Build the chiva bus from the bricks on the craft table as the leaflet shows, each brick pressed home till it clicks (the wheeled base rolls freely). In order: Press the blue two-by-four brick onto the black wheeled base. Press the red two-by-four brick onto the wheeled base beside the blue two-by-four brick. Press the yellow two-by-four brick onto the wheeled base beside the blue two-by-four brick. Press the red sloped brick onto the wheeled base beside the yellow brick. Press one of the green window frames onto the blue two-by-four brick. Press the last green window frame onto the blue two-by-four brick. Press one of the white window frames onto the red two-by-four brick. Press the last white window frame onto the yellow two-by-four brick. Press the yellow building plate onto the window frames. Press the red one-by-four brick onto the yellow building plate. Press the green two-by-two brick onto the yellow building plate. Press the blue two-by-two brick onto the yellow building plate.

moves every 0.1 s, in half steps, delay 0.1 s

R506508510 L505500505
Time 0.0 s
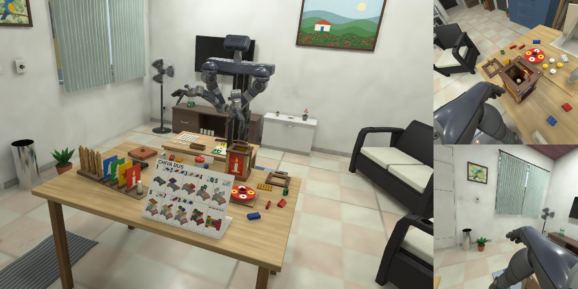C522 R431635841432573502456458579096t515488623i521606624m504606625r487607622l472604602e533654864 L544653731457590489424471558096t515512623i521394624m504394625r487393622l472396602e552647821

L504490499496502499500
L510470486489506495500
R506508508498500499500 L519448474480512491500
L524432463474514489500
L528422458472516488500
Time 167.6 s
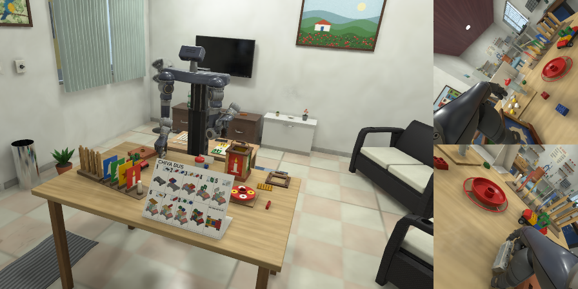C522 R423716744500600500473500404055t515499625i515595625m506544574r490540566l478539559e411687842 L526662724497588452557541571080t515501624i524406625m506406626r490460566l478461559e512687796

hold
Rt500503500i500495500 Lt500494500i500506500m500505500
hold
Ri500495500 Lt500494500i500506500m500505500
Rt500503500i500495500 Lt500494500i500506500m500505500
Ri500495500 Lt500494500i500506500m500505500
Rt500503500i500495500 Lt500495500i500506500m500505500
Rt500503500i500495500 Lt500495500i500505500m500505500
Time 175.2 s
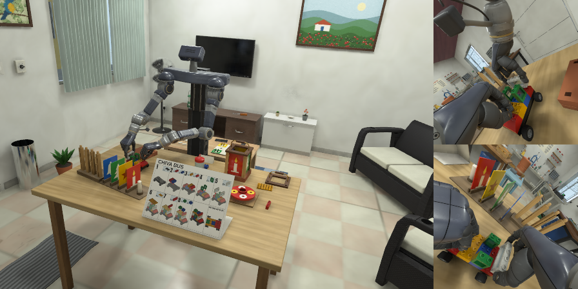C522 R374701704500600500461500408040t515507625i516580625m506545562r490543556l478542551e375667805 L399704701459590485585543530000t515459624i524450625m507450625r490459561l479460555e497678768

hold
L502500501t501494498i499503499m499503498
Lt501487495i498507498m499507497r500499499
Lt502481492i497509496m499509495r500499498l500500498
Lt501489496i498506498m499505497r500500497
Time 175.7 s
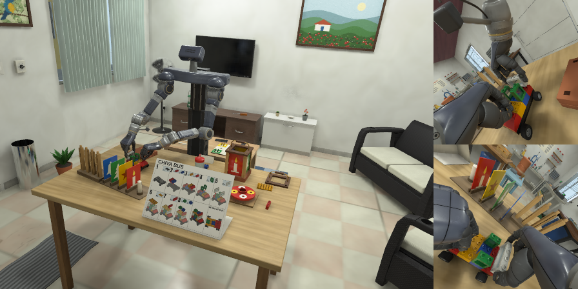C522 R374701704500600500461500408040t515507625i516580625m506545562r490543556l478542551e375667805 L399705701459590485585543530000t515458624i524450625m506450625r490459561l479460555e497678768

Lt500498499i499501499m500501499r499499497l500499498
Lt500499499i500501500m499500500
Lr500499500l500500501
Lr500500502
hold
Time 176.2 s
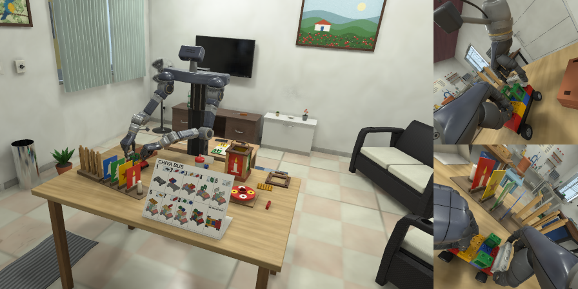C522 R374701704500600500461500408040t515507625i516580625m506545562r490543556l478542551e375667805 L399705701459590485585543530000t515458623i524450626m506450625r490458557l478459552e497678768

Lr500501502l501500501
hold
Lt500497500i499502499m500502499
Ll500500501
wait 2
R499500502
R499502502
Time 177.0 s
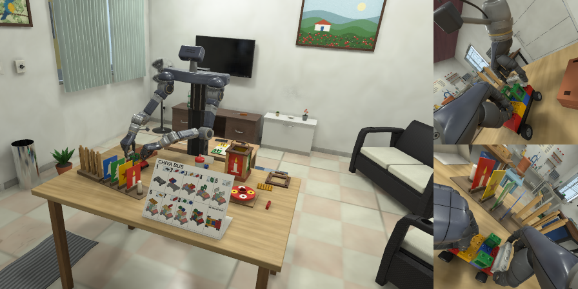C522 R374701704500600500461500408040t515507625i516580625m506545562r490543556l478542551e375667805 L399704701459590485585543530000t515458624i524450625m506450625r490459560l478459555e497678768

R501504504
hold
R500500500
R501500498t503520498i501479496
R502500501
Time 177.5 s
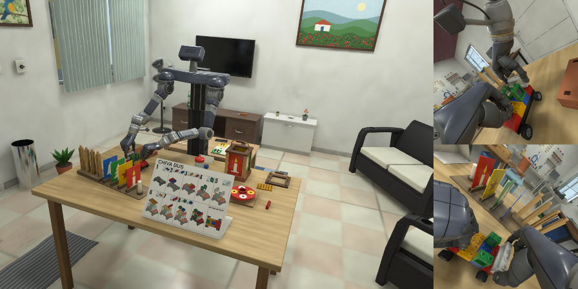C522 R374702705500600500461500408040t515507625i516580625m506545562r490543556l478542551e375668806 L399704701459590485585543530000t515458624i524450625m506450625r490459560l478459555e497678768

R503500505
R501500502
R501500498t500521498i502480497
R501502498
R501502502
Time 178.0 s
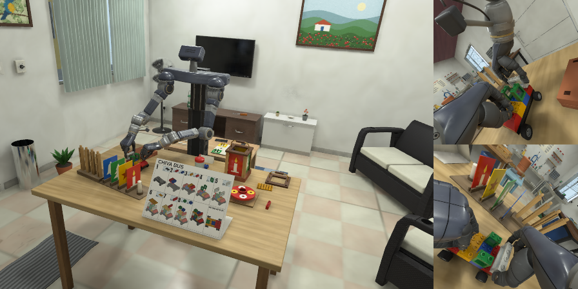C522 R374702704500600500461500408040t517507625i515579625m506545562r490543556l478542551e375668805 L399704701459590485585543530000t515458624i524450625m506450625r490459560l478459555e497678768

hold
Rt499521499
hold
hold
hold
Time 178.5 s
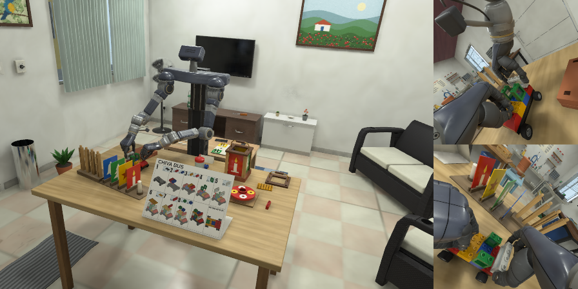C522 R374702704500600500461500408040t516507625i515580625m506545562r490543556l478542551e375668805 L399704701459590485585543530000t515458624i524450625m506450625r490459560l478459555e497678768

Lm500501499
R501500502
R501496502
R501494502
hold
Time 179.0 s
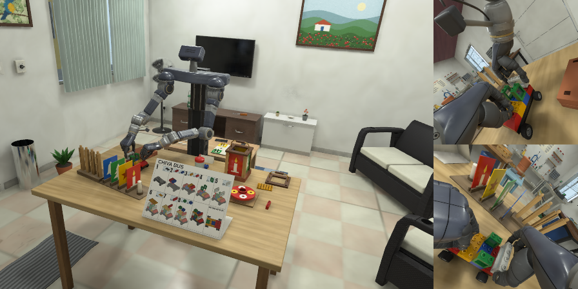C522 R374702705500600500461500408040t515507625i515580625m506545562r490543556l478542551e375668805 L399704701459590485585543530000t515458624i524450625m506450625r490459560l478459555e497678768

hold
hold
Rt500521498
R501498502
hold
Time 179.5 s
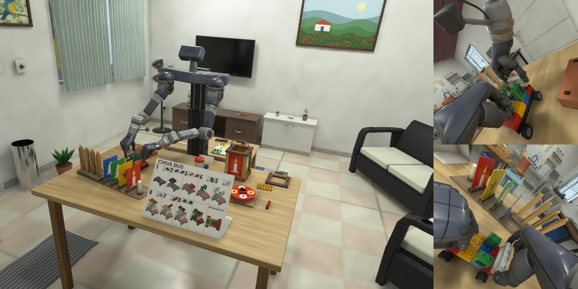C522 R374701705500600500461500408040t515507625i515580625m506545562r490543556l478542551e375668805 L399704701459590485585543530000t515458624i524450625m506450625r490459560l478459555e497678768

hold
R502498501500496500500
R502500501
R499500502499498502500
R501502504
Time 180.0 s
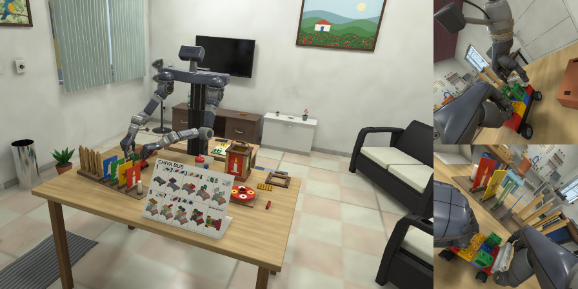C522 R374701705500600500462500407040t515507625i515580625m506545562r490543556l478542551e375668805 L399704701459590485585543530000t515458624i524450625m506450625r490459560l478459555e497678768

R501500502
R501500498
R502500501
hold
R501500502
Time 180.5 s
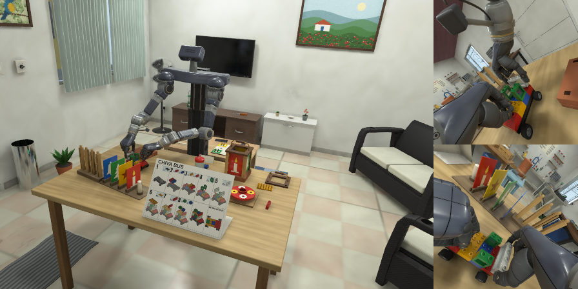C522 R374702705499600500463499407040t515507625i515580625m506545562r490543556l478542551e375668806 L399704701459590485585543530000t515458624i524450625m506450625r490459560l478459555e497678768

R501500498
R500502500
hold
hold
hold
